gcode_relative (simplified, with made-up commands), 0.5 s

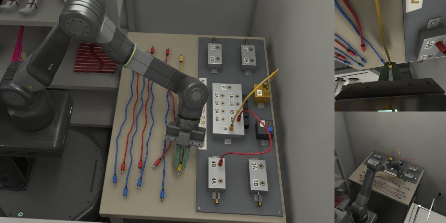R 597 -245 868, -11 -61 -79, 98 -19 0, 10. Base. Camera 584 -811 1948, -3 57 -82, 100 5 0

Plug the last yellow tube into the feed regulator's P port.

G91 G1 X10.6 Y45.3 Z26.2 A10.2 B-2.3 C-17.4 S0.0
